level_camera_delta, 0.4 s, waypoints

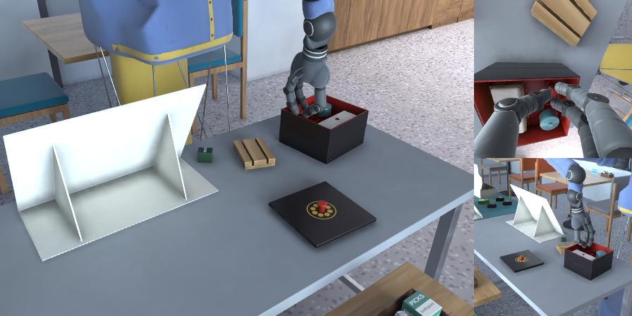R 184 543 1156, -4 96 29, -66 -24 71, 1, tips 0 -14 176, 15 13 178, -15 6 176. Camera 653, 0 52 85, 100 0 0

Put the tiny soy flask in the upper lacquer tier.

R500500500498501496499t500504498i500495498m500500500
